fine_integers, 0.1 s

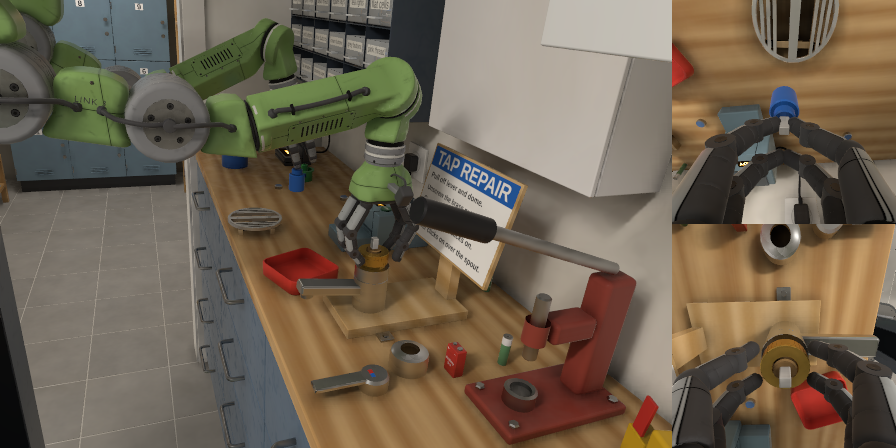R 584 -96 119, 0 0 -100, -98 -19 0, 47, tips 19 -32 146, 18 32 146, -18 32 146, -18 -31 146. L 508 277 162, 29 2 -96, -6 100 0, 4, tips 18 10 146, 18 -10 146, -18 -5 145, -18 5 145. Base. Camera 379 -820 477, 17 91 -39, 98 -16 6
58379,-9640,11913,-24207,20002,22,4710,1873,-3150,14646,1842,3160,14625,-1842,3178,14622,-1842,-3135,14635,50806,27696,16163,-869,28407,130,357,1843,982,14647,1842,-975,14637,-1842,-486,14502,-1842,483,14504,0,0,0

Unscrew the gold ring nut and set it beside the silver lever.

58383,-9629,11901,-18643,25281,16,4668,1855,-3207,14666,1842,3162,14617,-1842,3155,14623,-1842,-3165,14635,50816,27679,16172,-868,28414,137,0,1843,-1201,13462,1842,2227,12733,-1842,2208,12807,-1842,-2212,12808,-4,15,-1
